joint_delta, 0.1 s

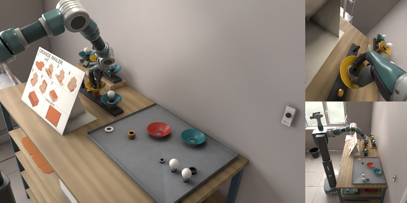R joints 45 124 -113 83 23 35 71, 94 -682 93, 0 1 -100, 97 -24 0, 39, tips 15 20 124, 24 74 125, 6 74 125, -10 41 64, -22 40 57. Torso joints 789. Base. Camera -927 173 787, 51 -68 -52, -79 -62 3

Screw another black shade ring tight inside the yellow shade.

R501484497465474560474501t500500500i500500500m500500500r500500501l500500500 B500500500
